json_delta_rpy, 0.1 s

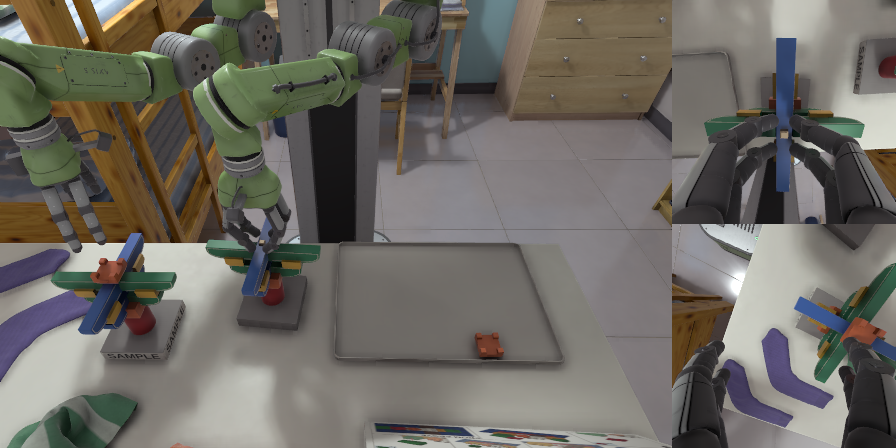R 448 -455 226, 0 1 -100, 92 39 0, 126, tips 18 -74 147, 18 74 147, -18 74 147, -18 -74 147. L 498 -155 190, 0 0 -100, -17 -98 0, 11, tips 18 13 147, 18 -14 147, -18 -15 147, -18 14 147. Base. Camera 1000 -44 688, -73 3 -69, 6 100 -3

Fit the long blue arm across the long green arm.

{"left": {"grip": 0.02, "thumb": {"thumb_x": 0.0, "thumb_y": -1.9, "thumb_z": -0.1}, "index": {"index_x": 0.0, "index_y": 1.4, "index_z": 0.1}, "middle": {"middle_x": 0.0, "middle_y": 1.4, "middle_z": 0.0}, "ring": {"ring_x": 0.0, "ring_y": -1.5, "ring_z": 0.0}}}
